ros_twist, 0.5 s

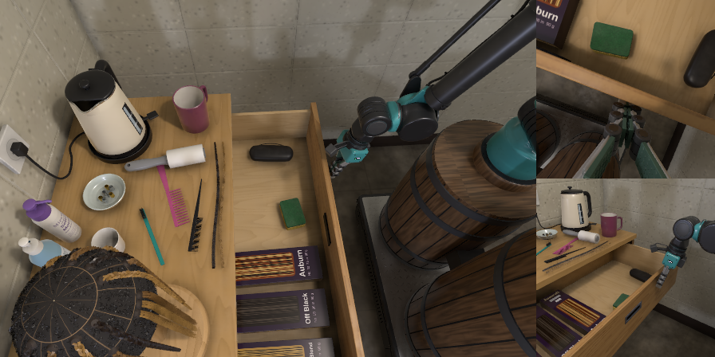R 229 497 136, -5 24 -97, 99 17 0, 0. Camera -279 744 1021, 49 -5 -87, -7 -100 1

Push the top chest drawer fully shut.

twist: {linear: {x: 0.001, y: 0.170, z: -0.001}, angular: {x: 0.22, y: 0.03, z: 0.00}}
gripper: {position: 0.000}
